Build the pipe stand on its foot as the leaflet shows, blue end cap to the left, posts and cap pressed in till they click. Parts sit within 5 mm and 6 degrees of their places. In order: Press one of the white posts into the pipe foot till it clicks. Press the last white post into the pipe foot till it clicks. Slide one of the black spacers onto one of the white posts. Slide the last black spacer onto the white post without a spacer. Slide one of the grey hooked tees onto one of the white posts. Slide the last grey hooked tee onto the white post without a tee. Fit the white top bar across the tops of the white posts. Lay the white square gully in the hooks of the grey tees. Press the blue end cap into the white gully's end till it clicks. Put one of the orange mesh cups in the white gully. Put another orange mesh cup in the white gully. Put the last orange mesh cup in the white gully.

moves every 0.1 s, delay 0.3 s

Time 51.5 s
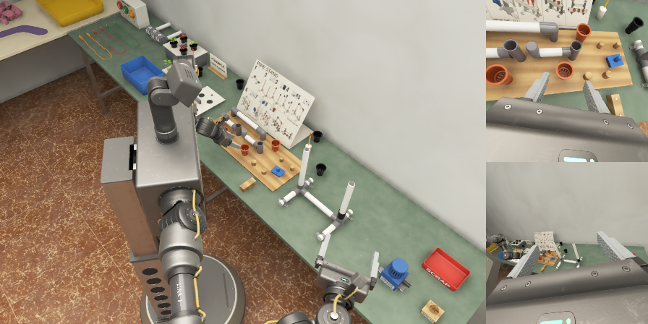C550 R569721367538511592592507461110e474726297 L491853582562573529543499410066e437764610

L461511552502490498500
L465511550502494499500
L473513542
L483513533
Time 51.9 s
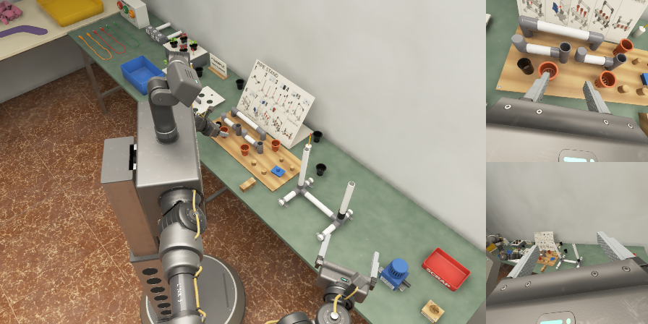C550 R569721367538511592592507461110e474726297 L475856605558569544561500421066e432759611

R500500500 L492513521
L499512511
L502508504
L502504501
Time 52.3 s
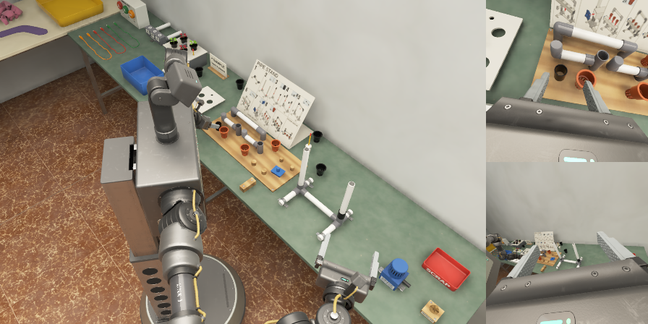C550 R569721367538511592592507461110e474726297 L463862623556567548565500424066e429757611

hold
hold
hold
L505506504500500499476
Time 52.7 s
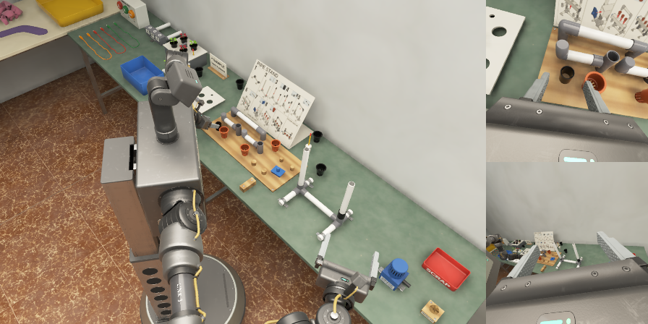C550 R569721367538511592592507461110e474726297 L463865626556567548565500424066e430759610

L510513508
L514518511
L515521512500499501500
L517524511
L514517511
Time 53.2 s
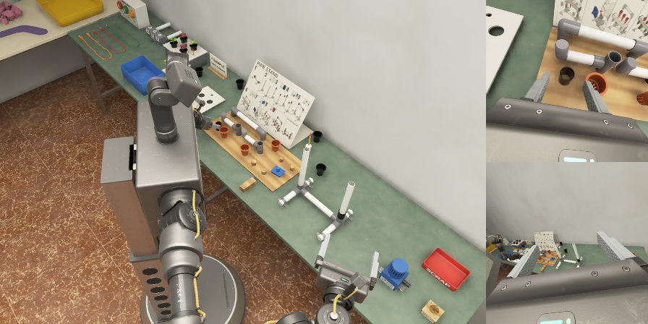C550 R569721367538511592592507461110e474726297 L465867628557566548565500424057e431761610

L506508506
hold
hold
L499499499500500500486
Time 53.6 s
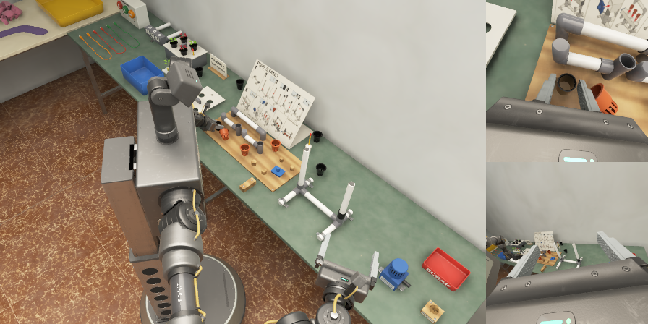C550 R569721367538511592592507461110e474726297 L471875632556567549566500425042e434766609

hold
hold
hold
hold
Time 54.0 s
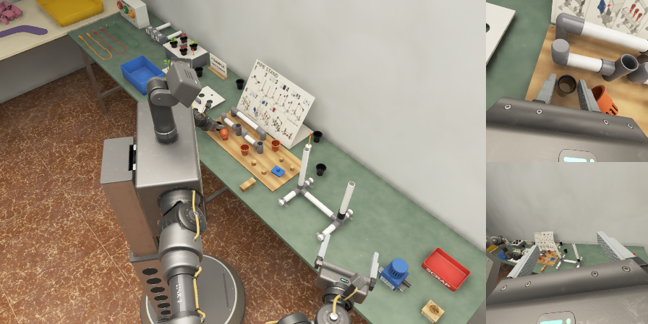C550 R569721367538511592592507461110e474726297 L471875632556567549566500425042e434767609

hold
L500500500500500500494
hold
hold
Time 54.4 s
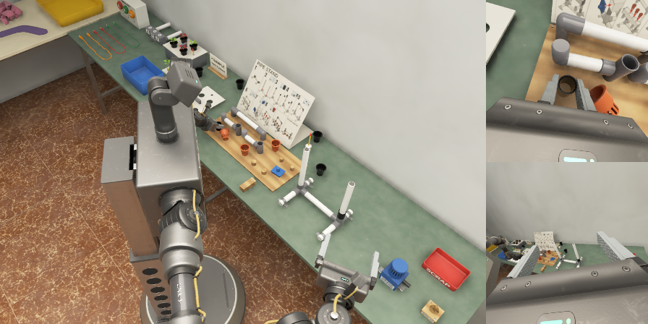C550 R569721367538511592592507461110e474726297 L471875632556567549566500425032e434767609

hold
L501488500
L504475500
L517463500
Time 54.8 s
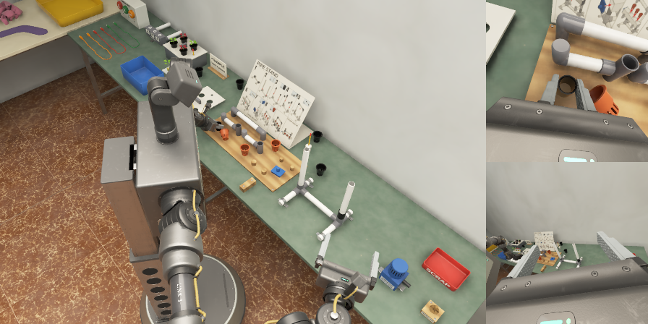C550 R569721367538511592592507461110e474726297 L471875632556567549566500425032e434767609

L531461498
L545463496500500499500
L553467493
L558471490
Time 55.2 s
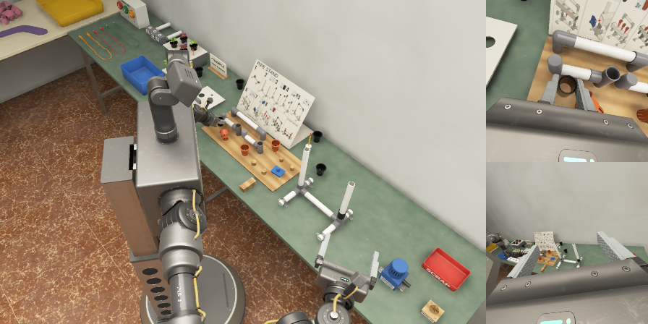C550 R569720367538511592592507461110e474726297 L475864632556567549566500425032e432759611

L558474488501500499500
L557476484
L557476480500500499500
L556476476500501499500e522502501
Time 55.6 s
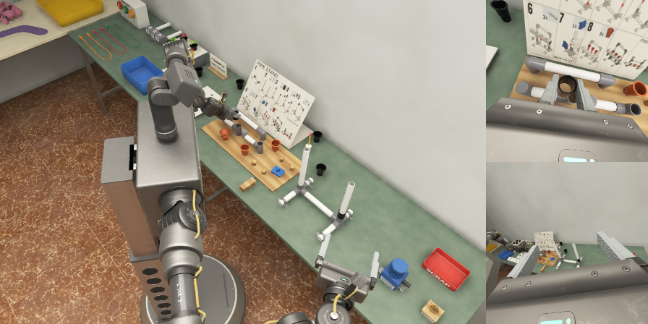C550 R569721367538511592592507461110e474726297 L497851629556566549566500425032e432748613

L554476473500502499500e524504500
L554475470501507499500
L551476466501511500500
L550475461500515499500
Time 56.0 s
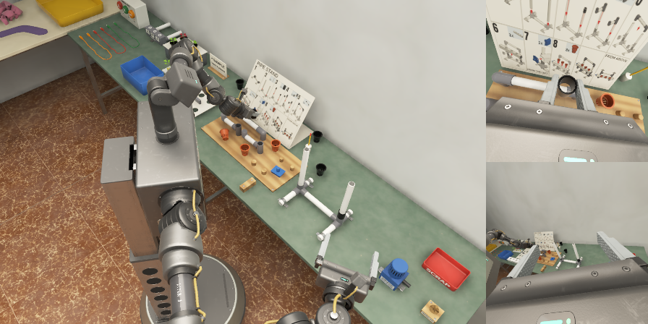C550 R569721367538511592592507461110e474726297 L520842620558565550565499424032e439749613

L547474459500518500500
L544474455500520500500
L541474452500521501500
L537474449500523501500
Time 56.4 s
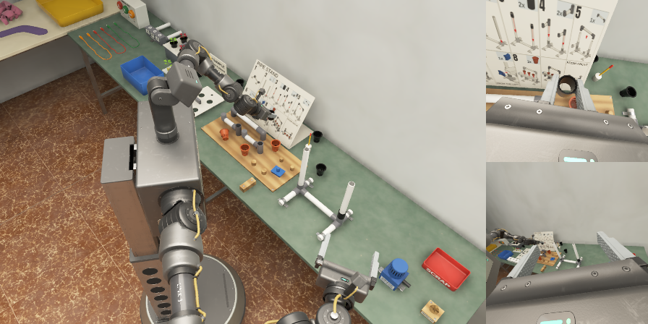C550 R569721367538511592592507461110e474725297 L543830603567564538549500413032e450751612

L534473447500523501500e525495497
L530473445500523501500e527494496
L526472444500523501500e529493494
L522473441500522501500
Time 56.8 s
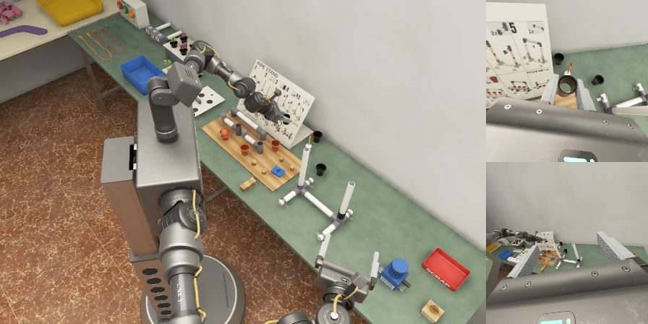C550 R569721367538511592592507461110e474725297 L557821585574565519524501403032e457751612

L519473440500521501500
L515474440499519501500
L512475439499518501500
L507478442500514501500
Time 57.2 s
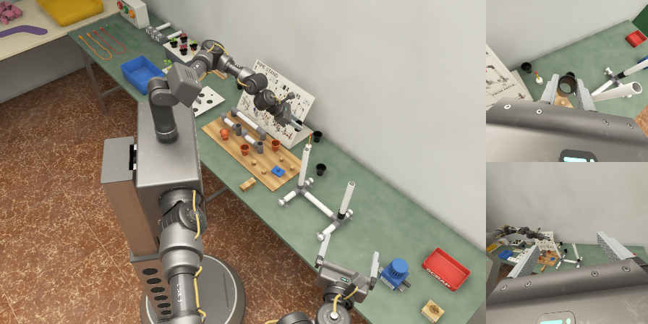C550 R569721367538511592592507461110e474726297 L567810562575566495493501400032e468749609

L504482448500510501500
L502490458e530494485
L500499470
L499506485
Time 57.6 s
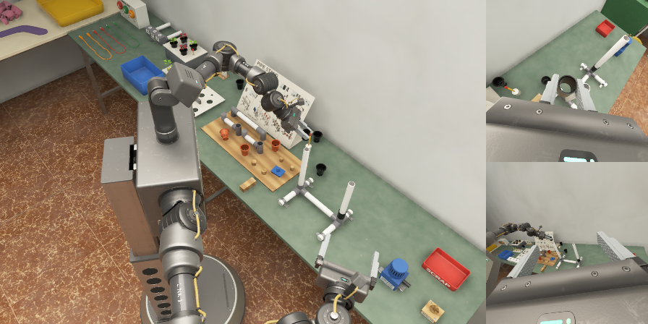C550 R569721367538511592592507461110e474726297 L571799535571567477469500405032e486746602

L499510495
hold
hold
hold
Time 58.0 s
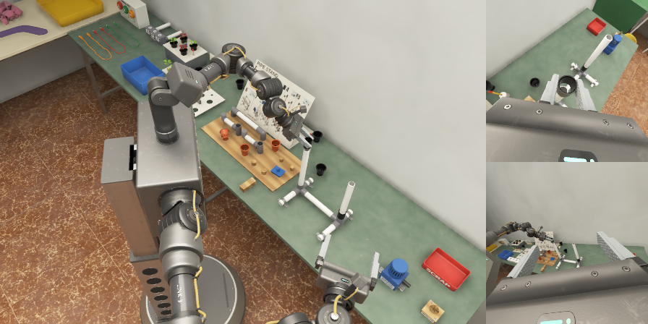C550 R569721367538511592592507461110e474725297 L571800527570567476468500405032e492746599

hold
L500504500
L500507500500501501500
L500509501
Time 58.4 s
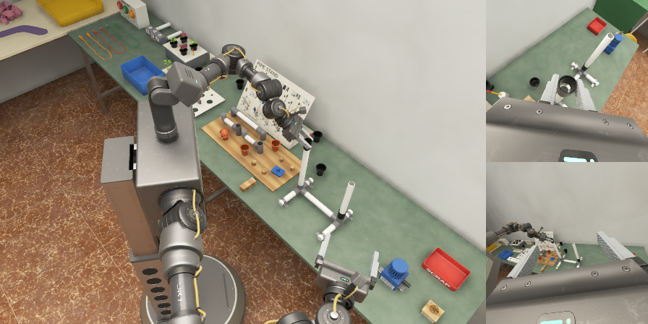C550 R569721367538511592592507461110e474725297 L571801527570567476468500405032e491747599

L500508501
L500509500
L500508500
hold
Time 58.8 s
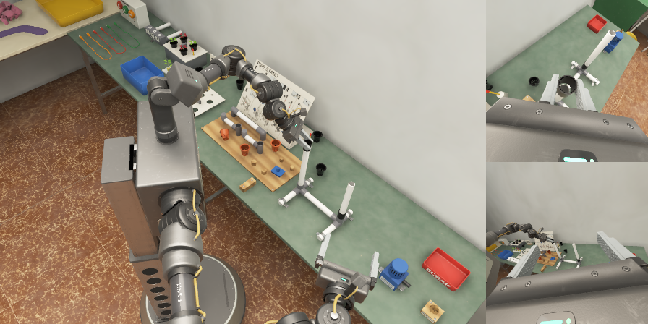C550 R569721367538511592592507461110e474725297 L571804527569568476467500406032e491749599

hold
hold
hold
L500513500500499499500
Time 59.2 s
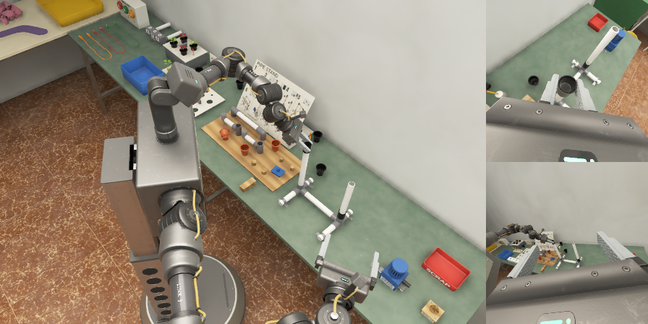C550 R569721367538511592592507461110e474725297 L571807527570568476467500406032e491751599

L500527500
L500541500
L500547501
L500551501e495528494
L500551500
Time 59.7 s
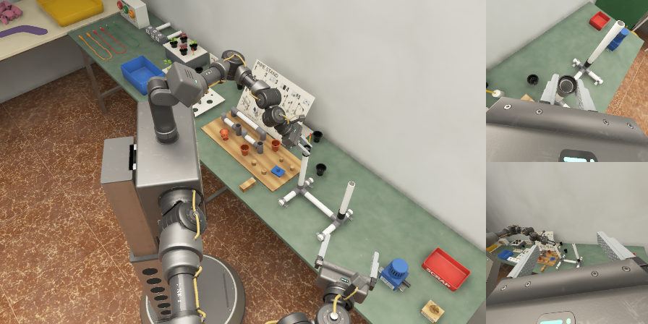C550 R569721367538511592592507461110e474725297 L572814527570567476468500405032e490754598

L500550500
L500550500
L500548501
L500546501
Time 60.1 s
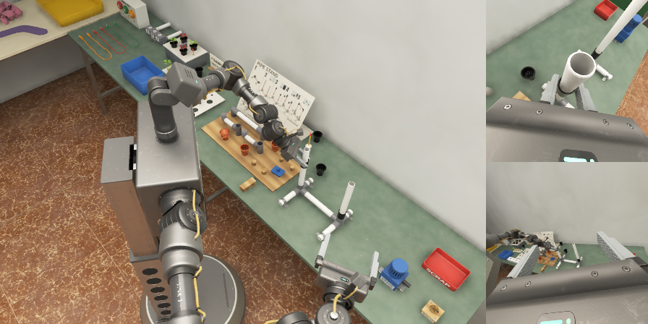C550 R569721367538511592592507461110e474726297 L572834527570567476468500405032e488766596

L500538501
L500529500
L500519500
L500514500
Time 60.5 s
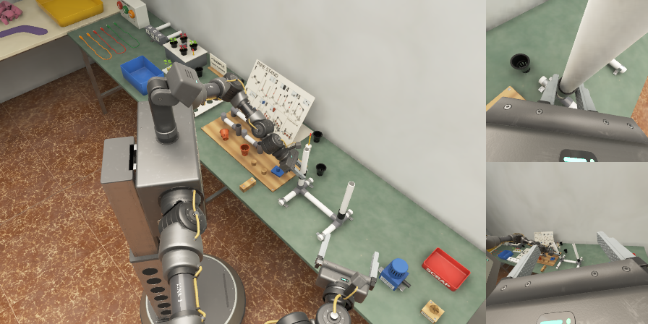C550 R569721367538511592592507461110e474726297 L572855527570567476468500405032e487780589

L500509500
L500507500
L500504500
hold
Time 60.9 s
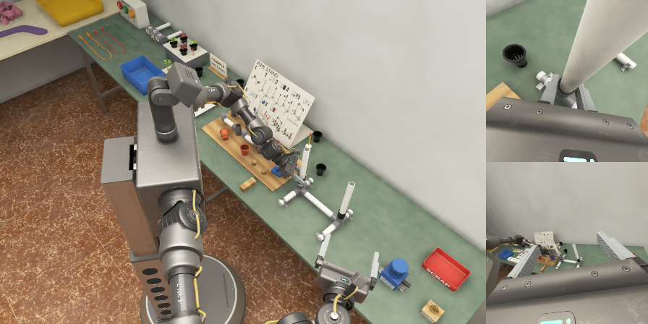C550 R569721367538511592592507461110e474726297 L572861527570567476468500405032e487783587

hold
L500500500500500500516
hold
hold
hold
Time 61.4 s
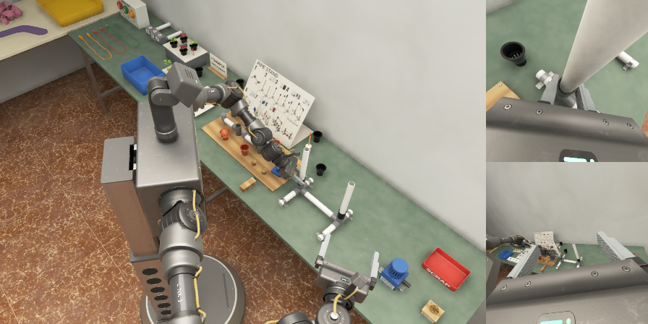C550 R569721367538511592592507461110e474726297 L572863527570567476468500405032e487784586

L499498501
L491491503
L482483507
L474477515
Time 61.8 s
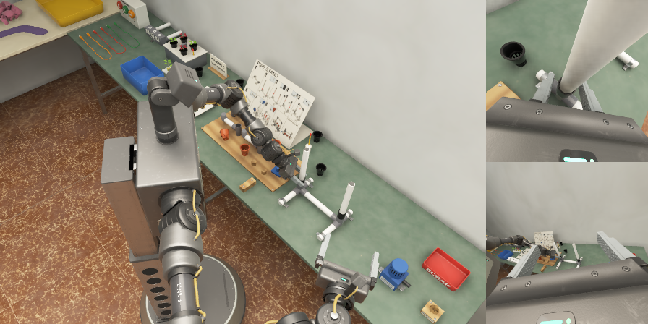C550 R569721367538511592592507461110e474726297 L572863527570567476468500405048e487784586

L470476524499502502500e476473528
L470482539498506506500e475464531
L474492552497510511505
L475500559497514515500
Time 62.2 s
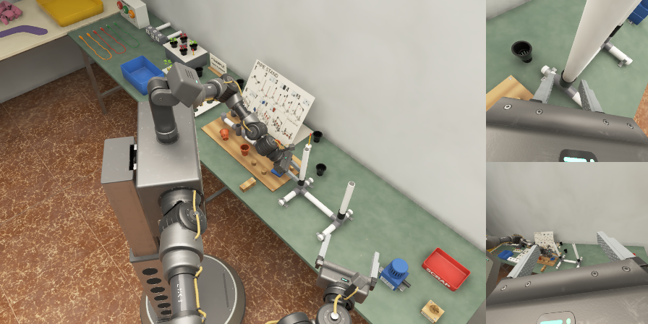C550 R569721367538511592592507461110e474726297 L564856531570567476468500405048e482780592

L474502561496516518512
L471503560497518519500
L468503559498519520506
L465503558500519520500
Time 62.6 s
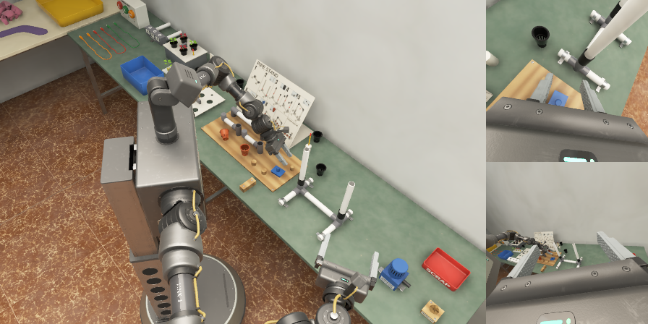C550 R569721367538511592592507461110e474726297 L553853552554576464454491412059e472765604

L464503557501519520500
L461505557503518520500
L460505556504517519500
L459507551504515517500
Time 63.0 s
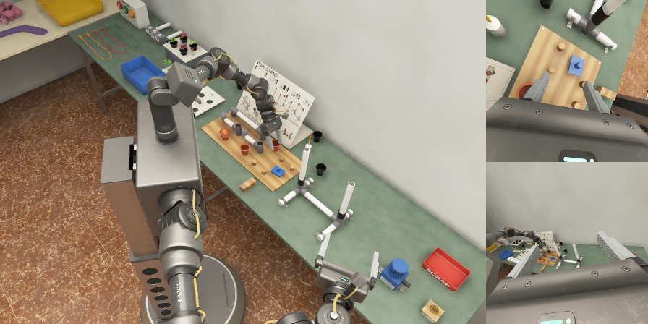C550 R569720367538511592592507461110e474726297 L540854576522586453438475426066e473757606

L461509544504512513500
L469513530503507508500
L478516518502504505500
L488516506
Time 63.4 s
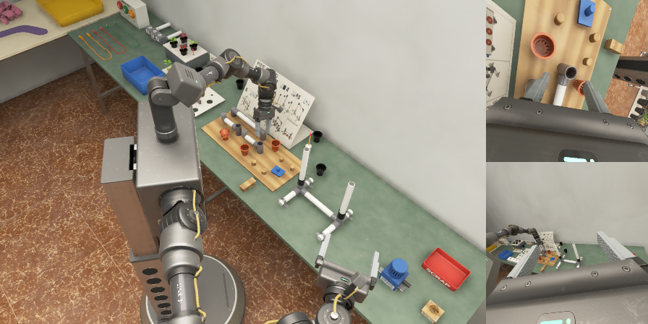C550 R569721367538511592592507461110e474726297 L524856597490589455430462439066e486754601

L495513500
L499508498
hold
hold
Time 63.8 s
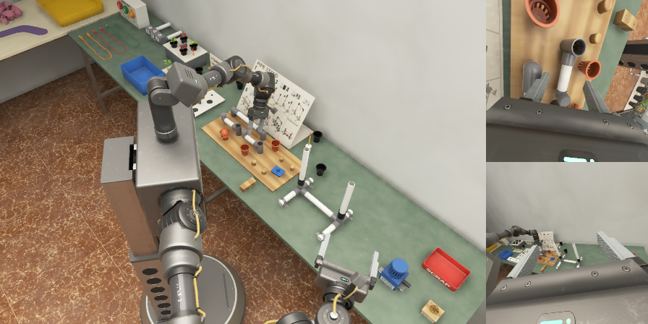C550 R569720367538511592592507461110e474726297 L516862604483589458430459442066e491759596

hold
hold
hold
L499507497500500500476
L497515493
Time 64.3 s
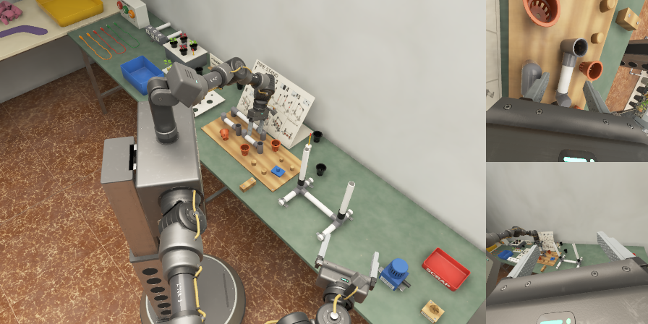C550 R569721367538511592592507461110e474726297 L516864603483589458430459442066e491761596

L496522490500499500500
L496524489
L496522490
L498517492500500499500
L499509496
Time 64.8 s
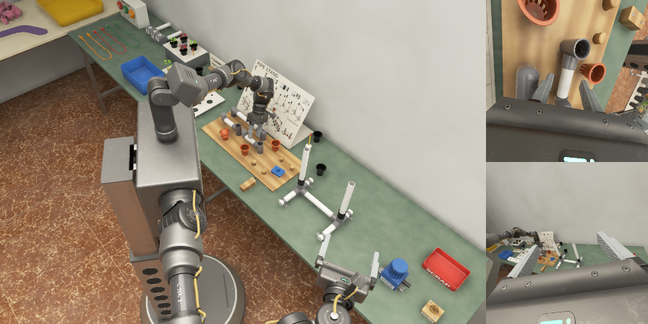C550 R569721367538511592592507461110e474726297 L515869601483589458430459442043e490764595

hold
hold
L500500500500500500460
L500500500500500500460
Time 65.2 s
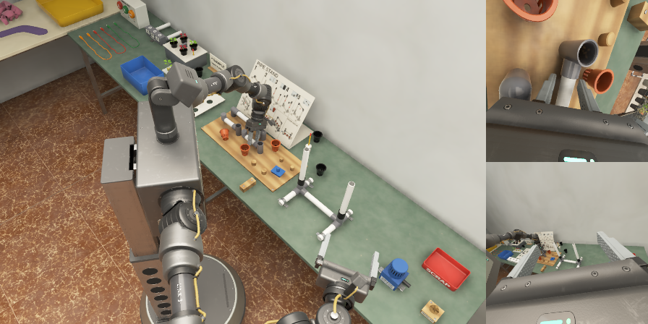C550 R569721367538511592592507461110e474726297 L514876598484589458430460441042e490769593

L500500500500500500461
hold
hold
hold
